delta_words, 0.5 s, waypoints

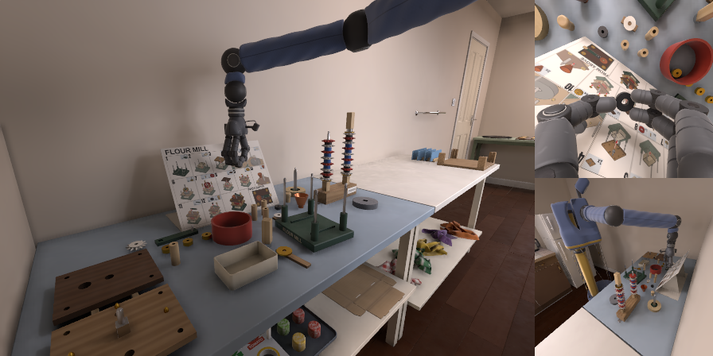R -112 183 906, 0 100 0, -35 0 -94, 19, tips 0 -22 159, 15 19 161, -15 19 160. Base. Camera 376, 0 25 97, 100 1 0

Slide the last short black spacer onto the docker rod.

R right 152 up 52 away 100 cw 22 close 15t500502499i500496498m500499499 B500500500
